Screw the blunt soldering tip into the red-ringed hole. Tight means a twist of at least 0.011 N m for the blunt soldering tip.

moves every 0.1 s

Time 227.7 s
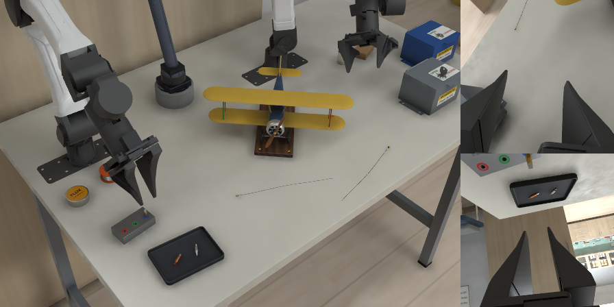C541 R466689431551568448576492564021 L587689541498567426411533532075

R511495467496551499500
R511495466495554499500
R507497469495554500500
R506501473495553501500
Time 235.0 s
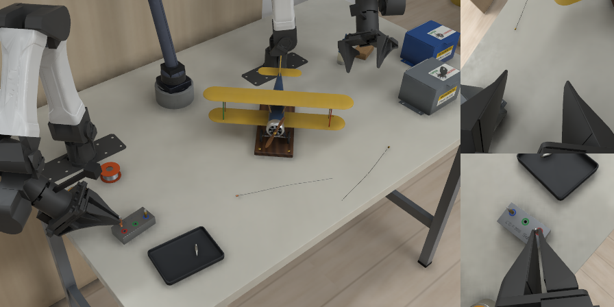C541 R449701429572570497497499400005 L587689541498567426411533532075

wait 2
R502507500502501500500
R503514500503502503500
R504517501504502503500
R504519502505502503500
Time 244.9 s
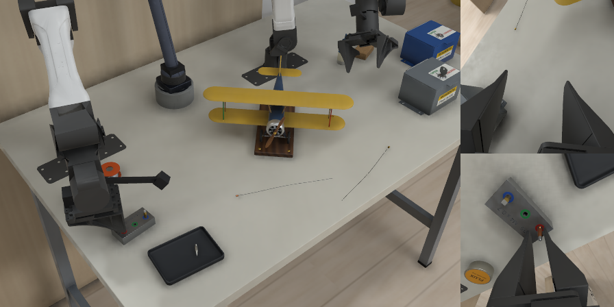C541 R451708430504600501523500403018 L587689541498567426411533532075

R499499503497402497500
R497500503497399497500
R498500502497398497500
R498501501497398497500
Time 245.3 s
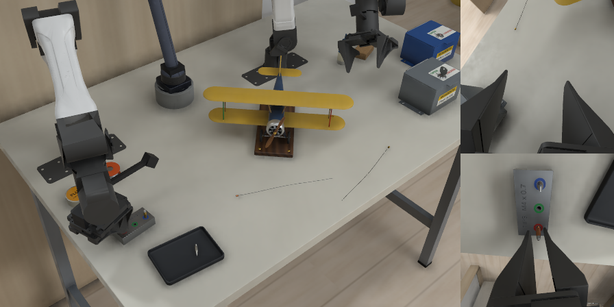C541 R451708430504600501589497454018 L587689541498567426411533532075

R498501499497398497500
R498501498497399497500
R499501497497399497500
R500500496496399497500
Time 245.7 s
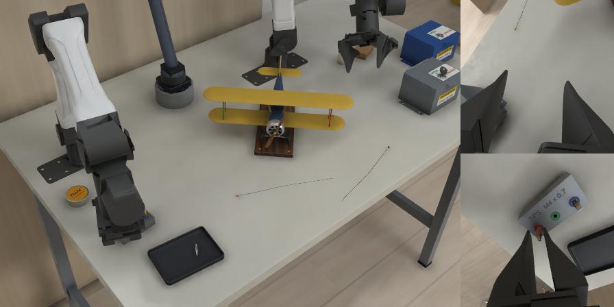C541 R451708430505600501595495532018 L587689541498567426411533532075

R502499496495398497500
R503499495494398497500
R504499496494398497500
R504499498494398496500
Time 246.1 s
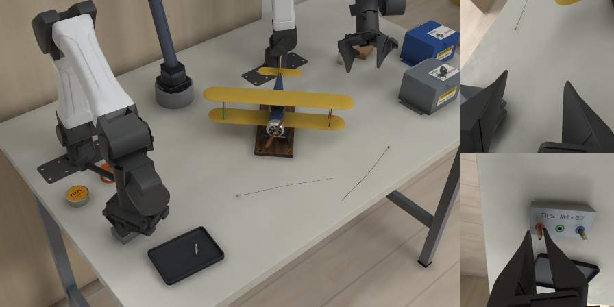C541 R452708430505600502541496591018 L587689541498567426411533532075

R505499498494398496500
R507499497494399496500
R508499497494401496500
R507500498495409496500
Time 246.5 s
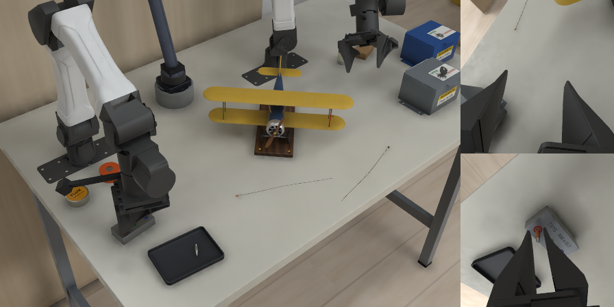C541 R451708430505600503464499593018 L587689541498567426411533532075

R504499498495420496500
R502499499496440496500
R500500499497460497500
hold
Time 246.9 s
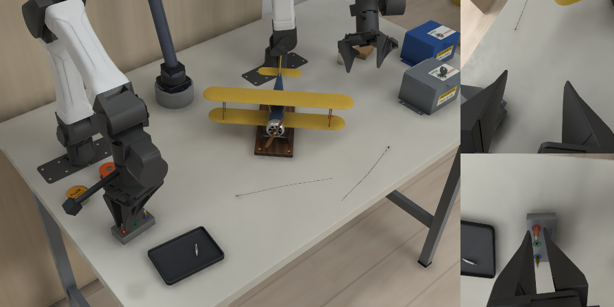C541 R451708431505600503418502557018 L587689541498567426411533532075

R500500499
hold
hold
R501500500499497500497
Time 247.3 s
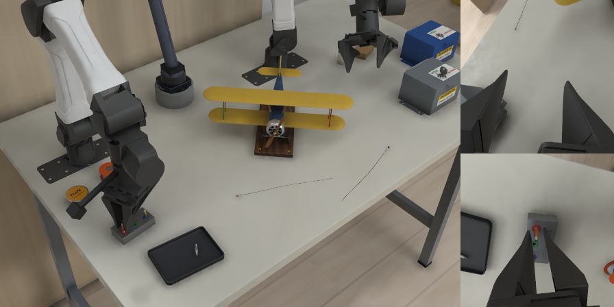C541 R451708431504600503413502549018 L587689541498567426411533532075

R502501500499497501496
R501501501499501501500
R500501501499508501500
R500500500500528501500
R501499500500548502500
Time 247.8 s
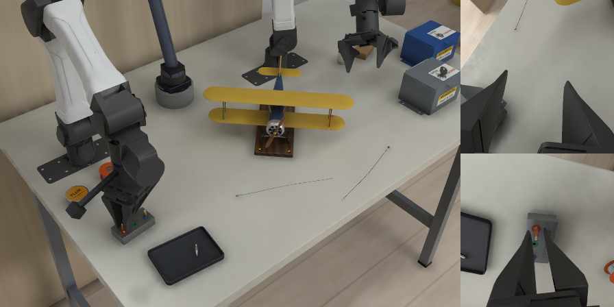C541 R451708431504600503414502550016 L587689541498567426411533532075

R501500502502568503500
R502500504504583504497
R500500504504593505500
R499499504504600505497
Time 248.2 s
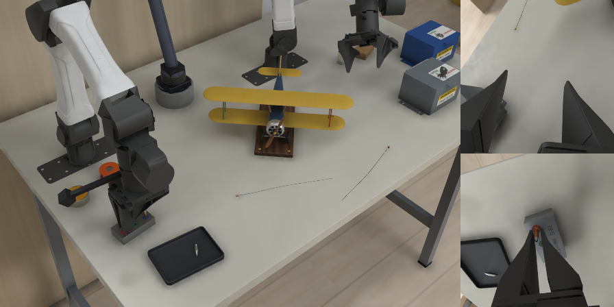C541 R452709431504600503451499587011 L587689541498567426411533532075

R499499504504603505500
R501499503504604504497
R502499502504604504500
R503499501504603504500
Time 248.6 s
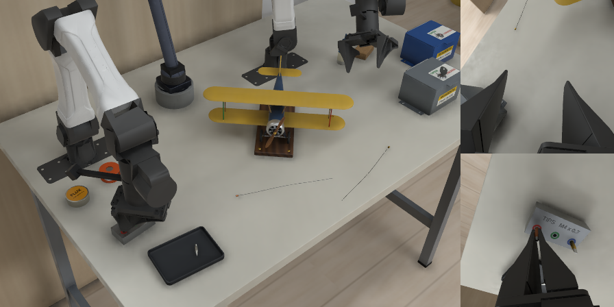C541 R452709430504600502529497596005 L587689541498567426411533532075

R504499500504603504509
R504499498504603503500
R504498497503603502500
R504497496502603501500
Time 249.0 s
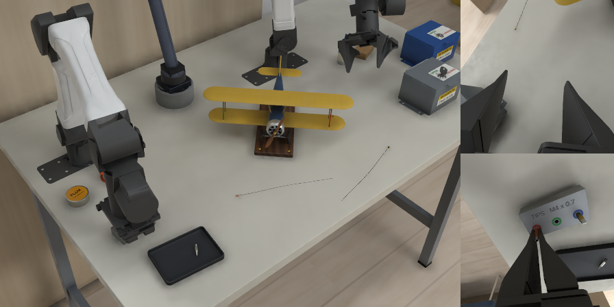C541 R451708430504600501590496544006 L587689541498567426411533532075

R503497495502603501500
R501497495502604501500
R500498495502604501500
R499498494502604501500
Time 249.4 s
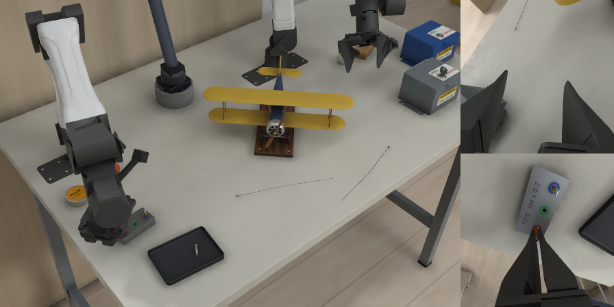C541 R451708429504600501596496473006 L587689541498567426411533532075

R498499494502603501500
R497499495503601501500
R498499498502593501500
R499500500502581501500
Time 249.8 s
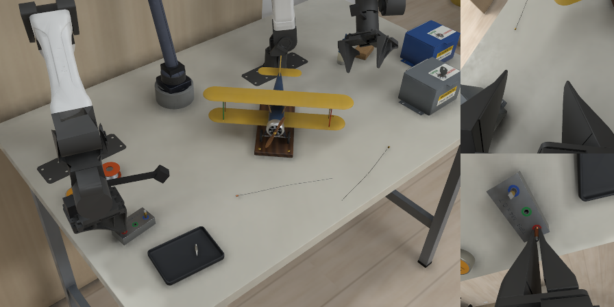C541 R451708429503600500538499408006 L587689541498567426411533532075

R499500502502561501500
R499500504501540501500
hold
hold
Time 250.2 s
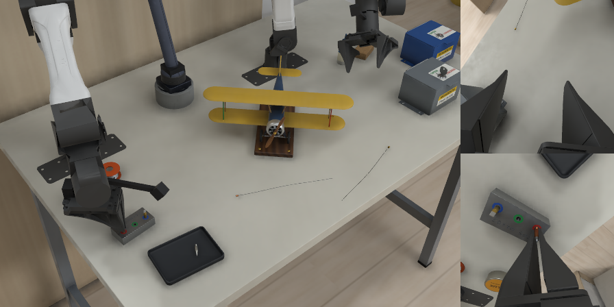C541 R451708430503600501496501400006 L587689541498567426411533532075

R500499502500499500512
R500498502499485499500
R500497503499467498500
R499497504500449497500
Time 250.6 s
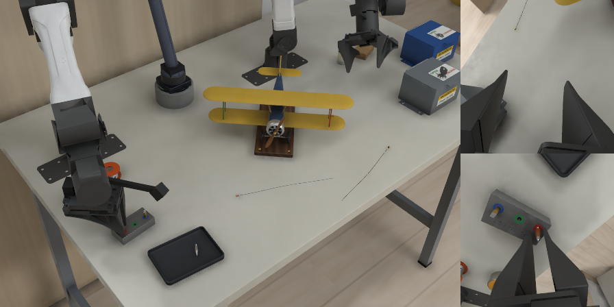C541 R451708430503600501495501400018 L587689541498567426411533532075

R501497503499431496500
R501497502498417496500
R500498502497407496500
R499499503497402496500
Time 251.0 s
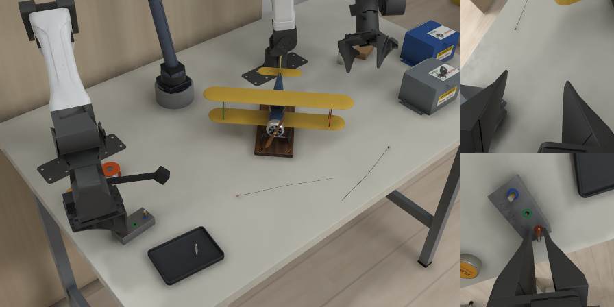C541 R451708430504600501547499412018 L587689541498567426411533532075

R497499503497399497500
R498500501497398497500
R498501501497398497500
R498501499497398497500
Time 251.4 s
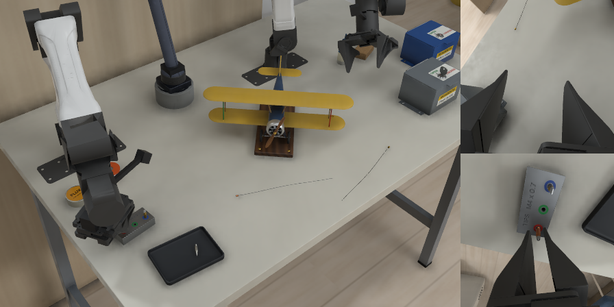C541 R451708430505600501596496472018 L587689541498567426411533532075

R498501498497398497500
R499501497497398497500
R501500496496398497500
R502500496494399497500
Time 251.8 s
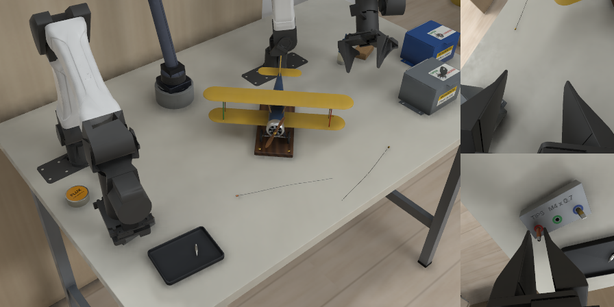C541 R451708430505600502591495542018 L587689541498567426411533532075

R503500495494399497500
R504500496494398496500
R504499497494398496500
R506498497494397496500
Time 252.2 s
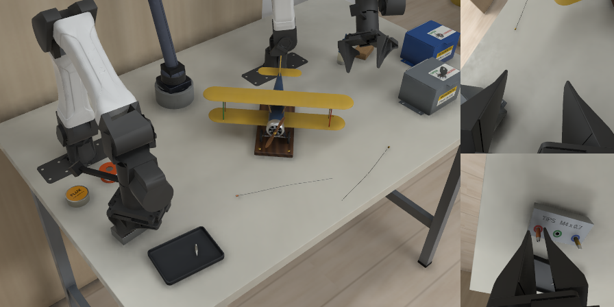C541 R452709430504600502532496595018 L587689541498567426411533532075

R508498496494398496500
R509499497494400496500
R506500498495409496500
R503500498495421496500
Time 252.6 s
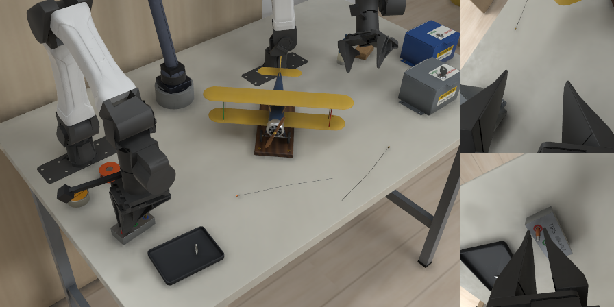C541 R452708430504600503446500584018 L587689541498567426411533532075

R501500499496441496500
R500499499
R501499499498476497500
hold
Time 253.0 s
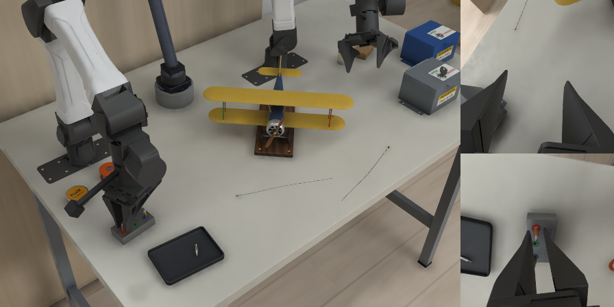C541 R451708431504600503416502554018 L587689541498567426411533532075

hold
hold
R501499500498497499497
R501499500497497500496
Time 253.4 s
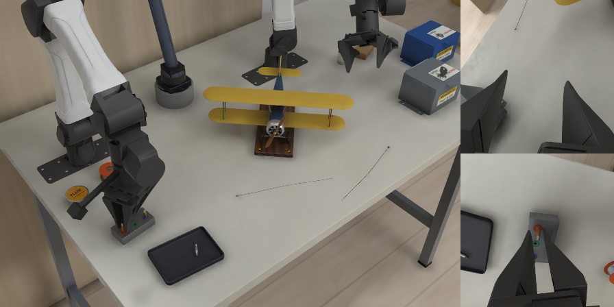C541 R451708430505600503412503548015 L587689541498567426411533532075

R500499501498501501500
R499499501498509501497
R499499500499528501500
R500500501500548502497
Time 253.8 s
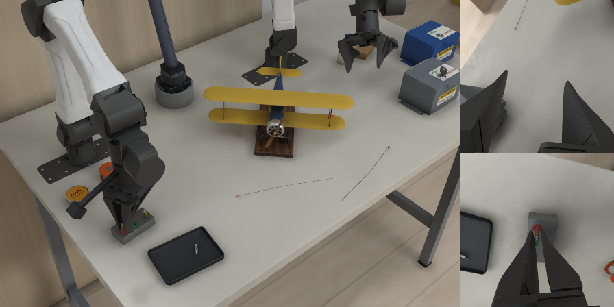C541 R451708431504600503413502549011 L587689541498567426411533532075

R500501503502568503500
R500502506505583504497
R499501506505593504500
R499501505505600504500
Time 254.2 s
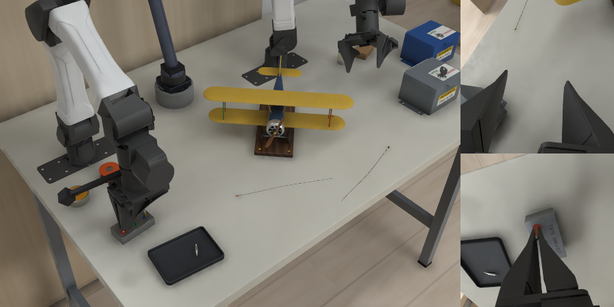C541 R451708431504600503443500582005 L587689541498567426411533532075

R500501504505603504509
R502500503505604503500
R503500502504604503500
R504500501504604503500
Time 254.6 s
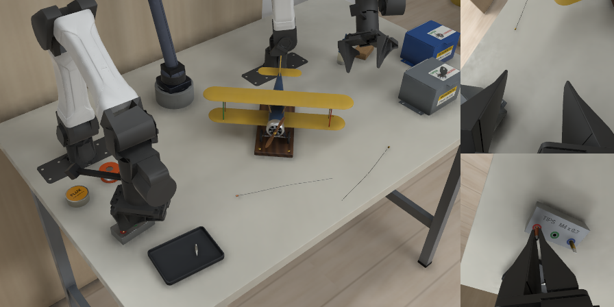C541 R451708430504600502529497596006 L587689541498567426411533532075

R505500500504603503500
R505500498504603503500
R505499497503603502500
R505499496503603500500
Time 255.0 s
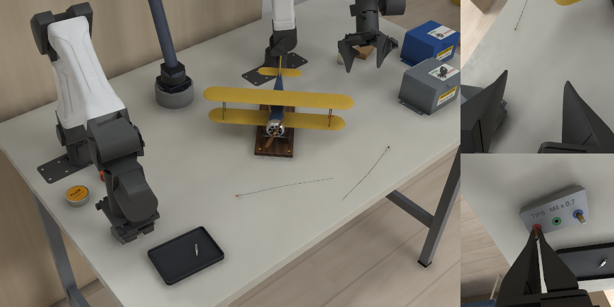C541 R451708430504600501585496552006 L587689541498567426411533532075

R504499495502603500500
R503499495502603500500
R502499495502604500500
R501500494502604500500
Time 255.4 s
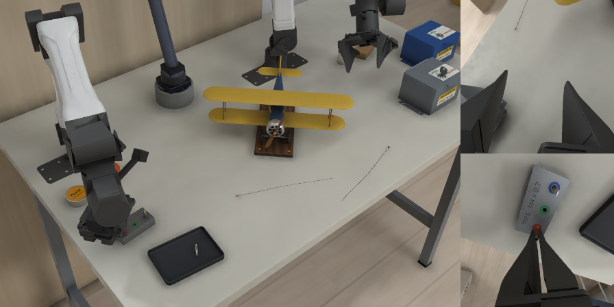C541 R451708429504600500596497473006 L587689541498567426411533532075

R499500494503603500500
R498501495503601500500
R498501497503592500500
R499502500503581501500
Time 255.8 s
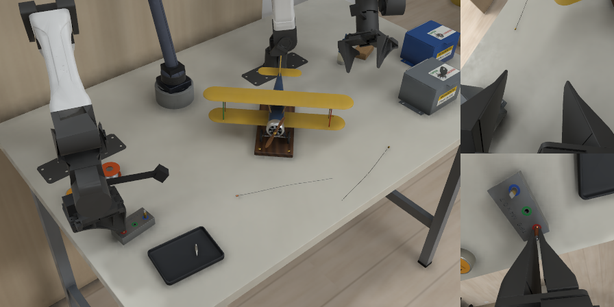C541 R451707429503600500538499408006 L587689541498567426411533532075

R500502502502560501500
R500502504
R500502504501524501500
hold
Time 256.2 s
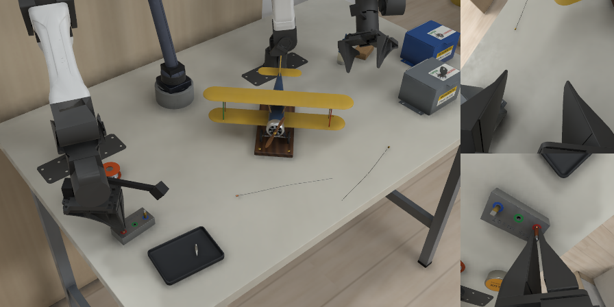C541 R451707430503600500493501400006 L587689541498567426411533532075

hold
R500500502500497500512
R500498502499486499500
R500498503499469498500
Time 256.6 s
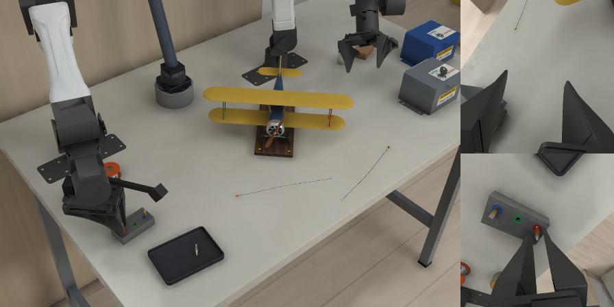C541 R451708430503600501490501401018 L587689541498567426411533532075

R499498503499450497500
R501498503499432497500
R501498502498417497500
R500499502498407496500
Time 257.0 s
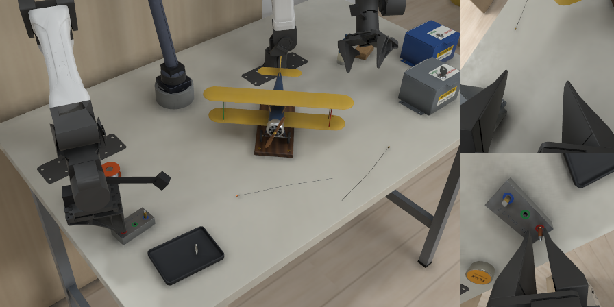C541 R451708430504600501530500404018 L587689541498567426411533532075

R499499503497402496500
R497500503497399497500
R498500502497398497500
R499501501497397497500
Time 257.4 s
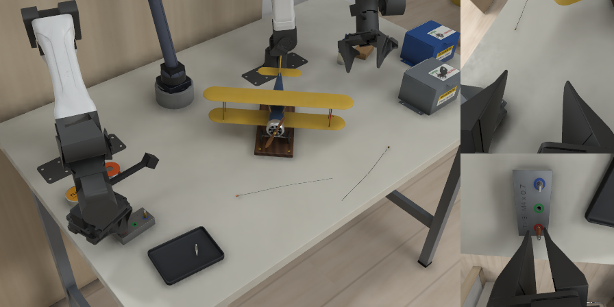C541 R451708430504600501588497452018 L587689541498567426411533532075

R499501499497397497500
R499502498497398497500
R499502497497398497500
R500501496496398497500
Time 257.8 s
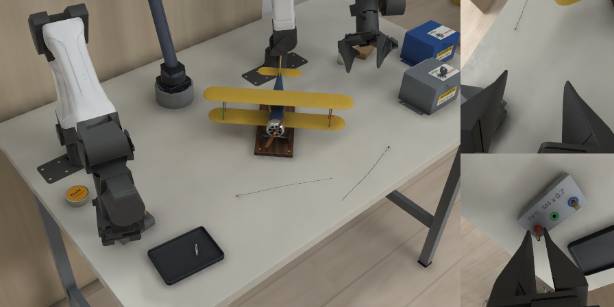C541 R451708430505600501595495531018 L587689541498567426411533532075

R502499496495398497500
R503499495494397496500
R504499496494397496500
R504499498494397496500
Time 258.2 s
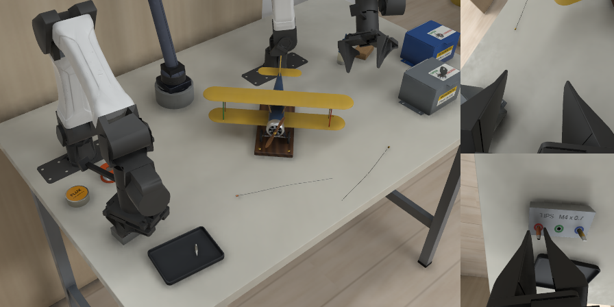C541 R452708429505600502551496586018 L587689541498567426411533532075

R505499497494397496500
R508499496494398496500
R509500497494400496500
R507500498494408496500
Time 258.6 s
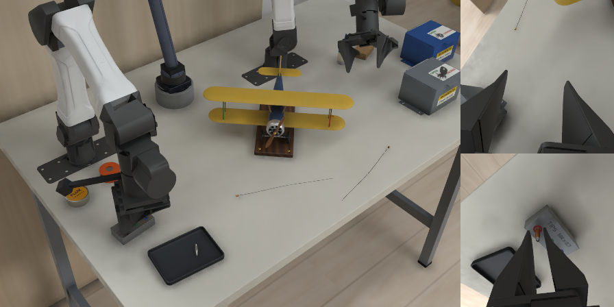C541 R451708430505600503473499596018 L587689541498567426411533532075

R504499498495419496500
R502499499496440496500
R501499499
R501500499
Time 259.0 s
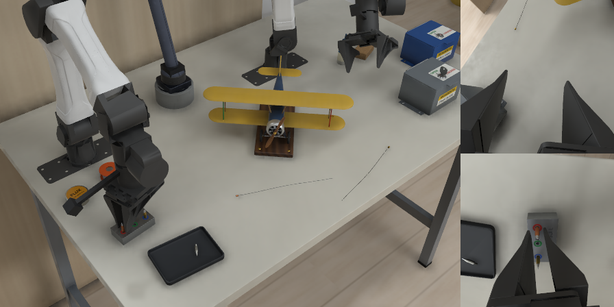C541 R451708431505600503418502557018 L587689541498567426411533532075

R500500499499487498500
hold
hold
R500499501499497500497
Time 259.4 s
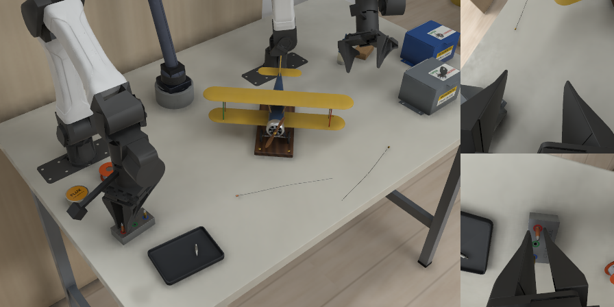C541 R451709430505600503412503548018 L587689541498567426411533532075

R499498502498497501496
R498498503498501501500
R497498503499509501497
R497499502500528502500
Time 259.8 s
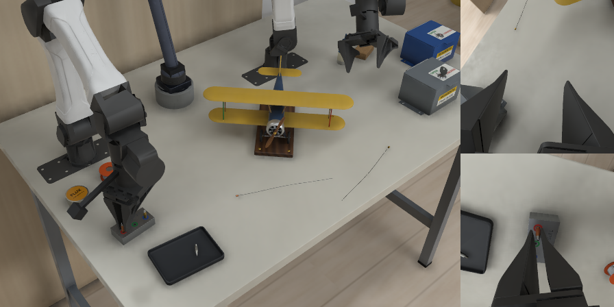C541 R452708431505600503412503548011 L587689541498567426411533532075

R498500502501548502497
R500501504503568503500
R501502506505583504497
R501502506505593505500
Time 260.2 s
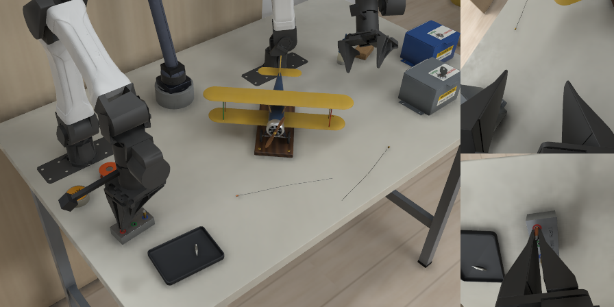C541 R451708431504600503436501577005 L587689541498567426411533532075

R500501505505600505500
R501501504504603504509
R503501503504604503500
R504501502504604503500
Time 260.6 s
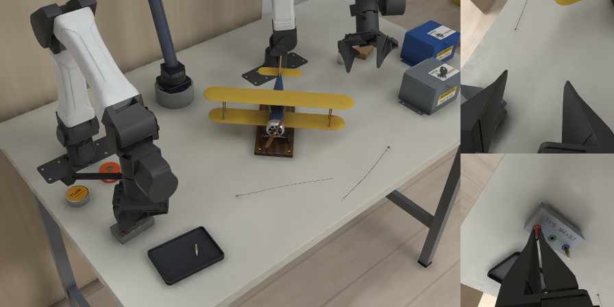C541 R451708431503600502499498600005 L587689541498567426411533532075

R506501500504603503500
R506501499504603502500
R506501498504603502500
R506500497503603501500
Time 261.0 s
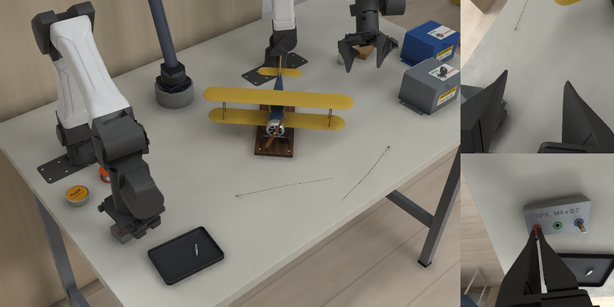C541 R451708430503600501579496561006 L587689541498567426411533532075

R506499495502603500500
R505499494502603500500
R504499494502603500500
R503500494501603500500
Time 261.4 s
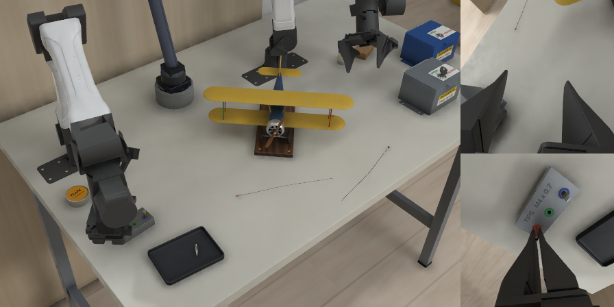C541 R451708429503600501600497493006 L587689541498567426411533532075

R502500493502604500500
R500501493502604500500
R499501494502602500500
R500502496502593500500
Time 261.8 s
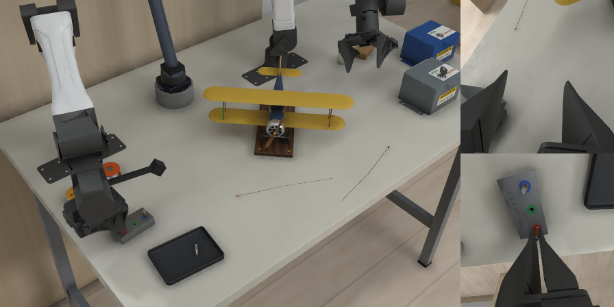C541 R451707429503600501564498423006 L587689541498567426411533532075

R501502499502581500500
R501502501502561500500
R501502503501541500500
hold
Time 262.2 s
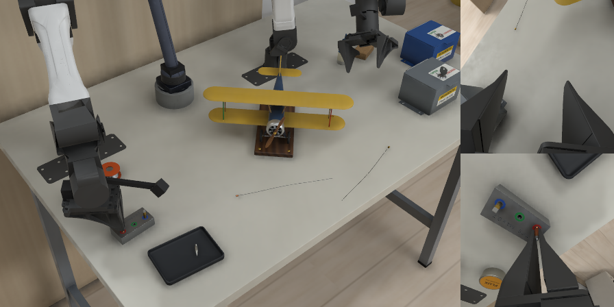C541 R451708430503600500503500400006 L587689541498567426411533532075

R500502502500513501500
hold
hold
R500500502499496500512
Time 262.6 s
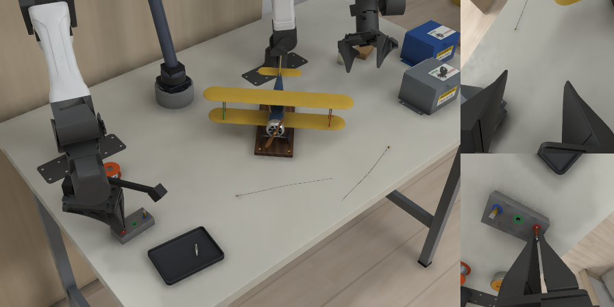C541 R451708430503600501488501401006 L587689541498567426411533532075

R500499501499488499500
R500499501499472498500
R500498501498453497500
R501499502498433496500
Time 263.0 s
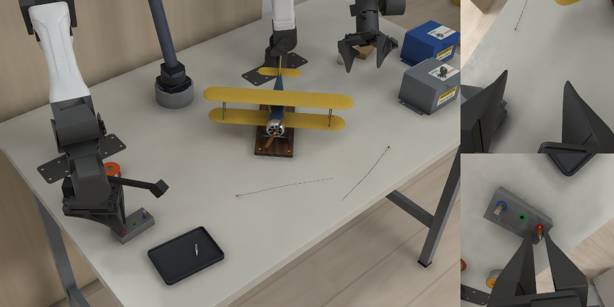C541 R450708431503600501501501400018 L587689541498567426411533532075

R501498502498418496500
R501498502497408496500
R499499502497402496500
R498500502497399497500
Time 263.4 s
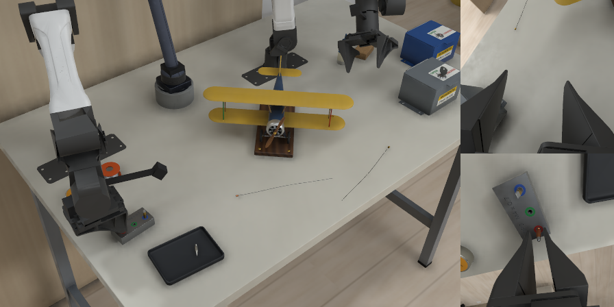C541 R451708430504600501560498420018 L587689541498567426411533532075

R497500502497397497500
R498501501497397497500
R498501500497397497500
R498501498497397497500
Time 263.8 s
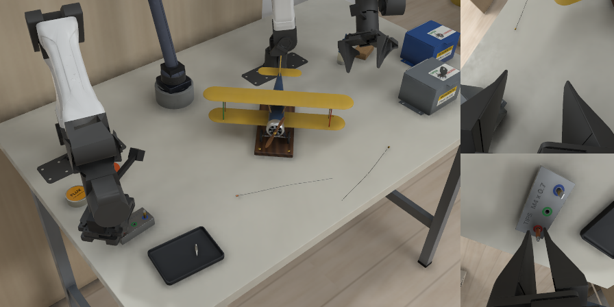C541 R451708430505600501599496489018 L587689541498567426411533532075

R499501497497397497500
R500500496496397497500
R502500495494397497500
R503500495494397496500
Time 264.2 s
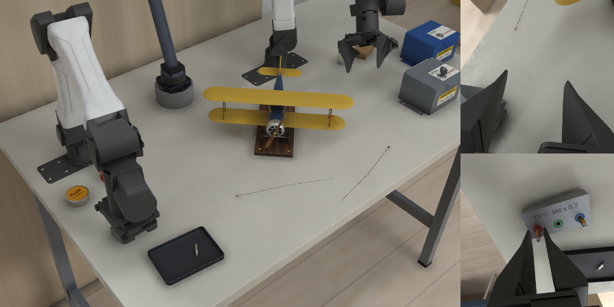C541 R451708430505600502576495565018 L587689541498567426411533532075

R504500495494397496500
R504500497494397496500
R506499497494397496500
R508499497494397496500
